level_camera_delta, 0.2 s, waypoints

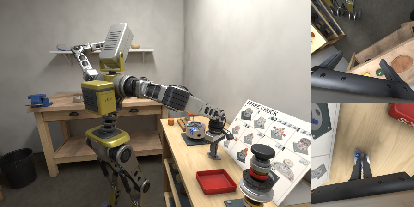R 286 486 718, 0 100 0, -77 0 -64, 7. L -319 98 1386, 0 100 0, -78 0 62, 110. Base. Camera 509, -1 28 96, 100 3 0

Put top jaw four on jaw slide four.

R500482500501499500493 L500500500 B500500500
